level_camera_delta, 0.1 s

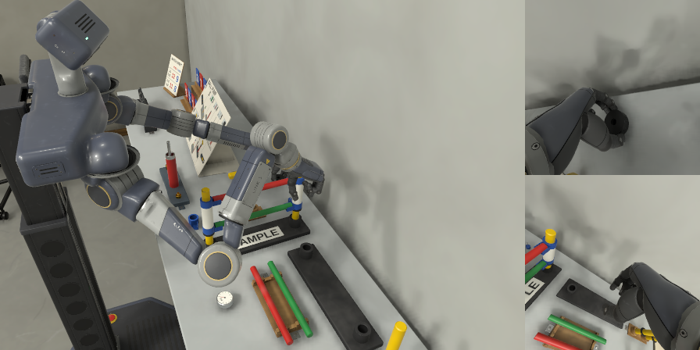R 125 668 836, -1 100 0, 93 0 37, 17, tips 15 24 124, 15 70 125, 6 44 74, -10 40 66, -22 39 59. L 92 993 1352, 0 100 0, -62 -1 -78, 45, tips 15 -14 125, 24 -75 126, 6 -75 126, -10 -40 66, -22 -39 60. Base. Camera 1012, 1 59 81, 100 -2 0

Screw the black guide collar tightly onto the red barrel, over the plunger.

R500500500500500500499t499499500i500500500m500500500r500500500l500500499 L500500500500500500483t501485498i499504499m500505498r500500497l501500497 B500500500
